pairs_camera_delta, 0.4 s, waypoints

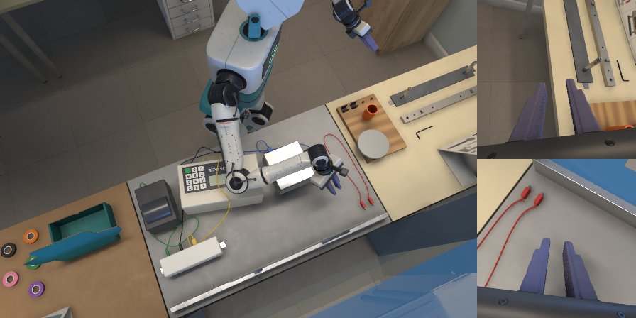R 388 119 1348, 44 51 74, -65 75 -13, 20. L 592 -501 1494, 69 36 63, 34 61 -72, 30. Base. Camera 1458, -1 -34 -94

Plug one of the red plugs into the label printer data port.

R: position x=+95 y=+53 z=+31 rotation rx=+10.4 ry=+15.5 rz=+13.4 | L: position x=+0 y=+0 z=+0 | base forward=+0 left=+0 turn_left=+0.0
